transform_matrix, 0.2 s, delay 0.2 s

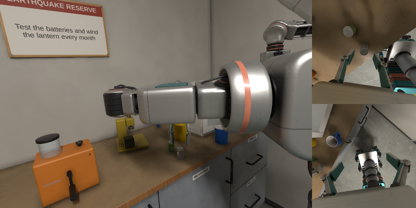R 419 10 319, 0 0 -100, 0 -100 0, 144. L 309 461 95, -16 3 -99, -18 -98 0, 68. Camera -413 406 440, 96 22 -19, 20 -98 -8
right matrix: 1.000 0.000 -0.002 0.419 0.000 -1.000 0.001 0.010 -0.002 -0.001 -1.000 0.319; gripper: 0.144
left matrix: 0.971 -0.179 -0.158 0.309 -0.177 -0.984 0.026 0.461 -0.160 0.003 -0.987 0.095; gripper: 0.068

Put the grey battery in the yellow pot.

right matrix: 1.000 0.000 -0.001 0.419 0.000 -1.000 0.000 0.010 -0.001 0.000 -1.000 0.319
left matrix: 0.971 -0.184 -0.155 0.308 -0.181 -0.983 0.032 0.461 -0.158 -0.003 -0.987 0.084
